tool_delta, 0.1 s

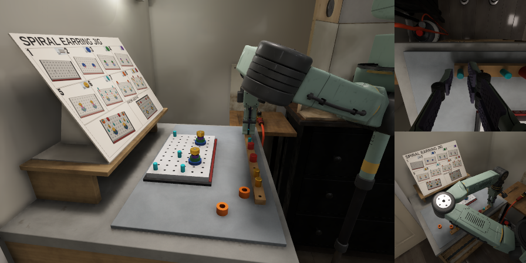R 188 296 753, 0 100 0, -14 0 -99, 26. Base. Camera 345, 0 38 92, 100 1 0

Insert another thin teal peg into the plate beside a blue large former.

R500500506500500500500 B500500500
